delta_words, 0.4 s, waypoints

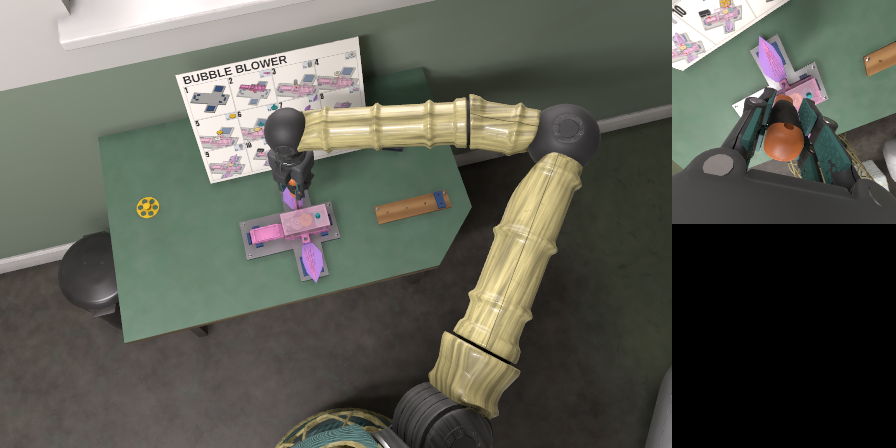R -95 1202 542, -1 100 0, 87 1 -49, 30. Base. Camera 2141, 0 94 35, 100 0 0

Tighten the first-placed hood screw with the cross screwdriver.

R left 2 down 4 cw 41 tipright 1 close 10 B500500500
